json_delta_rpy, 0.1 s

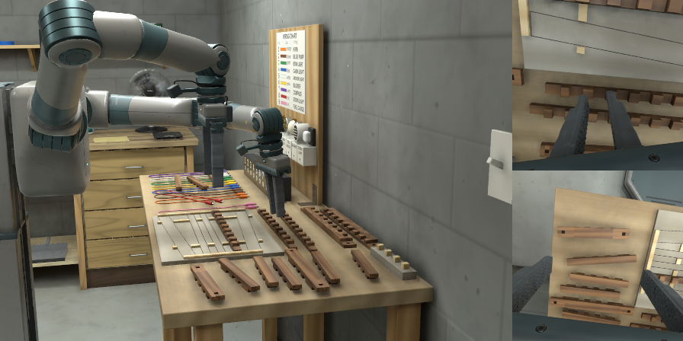R 429 -424 263, 0 0 -100, 0 100 0, 128. L 649 -132 90, 11 3 -99, -25 97 1, 26. Base. Camera 237 -1828 550, 20 96 -19, 98 -21 -1

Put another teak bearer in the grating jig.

{"left": {"position": {"x": 4.2, "y": 24.8, "z": -4.3}, "rotation": {"roll": -0.4, "pitch": 1.2, "yaw": -3.5}}}
